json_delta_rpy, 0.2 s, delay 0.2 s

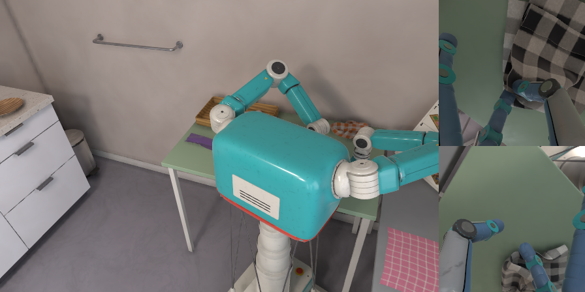R 315 -184 84, 0 -1 -100, -20 98 -1, 28, tips 0 -21 123, 93 0 111, 0 21 123, -93 0 112. L 301 -2 65, -1 0 -100, 91 41 0, 0, tips 0 10 122, 77 0 122, 0 -2 125, -82 0 119. Base. Camera -735 -468 1095, 55 55 -62, 65 -75 -9

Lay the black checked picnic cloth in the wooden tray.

{"right": {"position": {"x": -2.8, "y": 8.9, "z": -2.2}, "rotation": {"roll": 0.0, "pitch": 0.1, "yaw": -0.7}}, "left": {"position": {"x": 8.6, "y": 6.1, "z": 6.1}, "rotation": {"roll": -0.1, "pitch": 0.0, "yaw": -3.4}}}
